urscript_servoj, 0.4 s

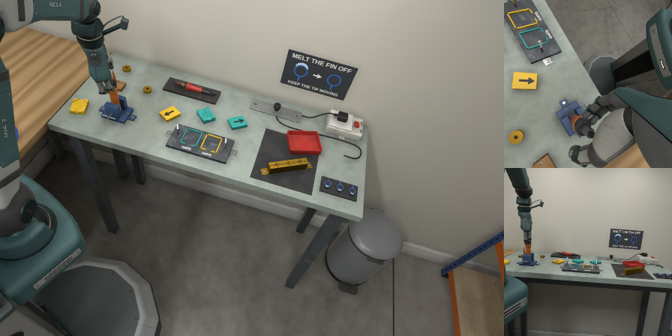R joints -29 17 102 61 170, 501 234 153, 47 38 -80, -62 -50 -60, 48, tips 16 19 124, 24 81 125, 6 82 126. Torso joints 533. Base. Camera 23 -530 860, 55 27 -79, 59 -79 14
servoj([-0.5068, 0.3013, 1.7810, 1.0621, 2.9718])
rq_move(128)
set_thumb([0.016, 0.019, 0.124])
set_index([0.024, 0.081, 0.125])
set_middle([0.006, 0.082, 0.126])
set_torso([0.533])
set_base([0.000, 0.000, 0.0000])

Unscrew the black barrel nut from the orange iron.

servoj([-0.4645, 0.3047, 1.7743, 1.0646, 2.2932])
rq_move(132)
set_thumb([0.016, 0.016, 0.124])
set_index([0.024, 0.077, 0.125])
set_middle([0.006, 0.077, 0.125])
set_base([0.000, 0.000, 0.0004])
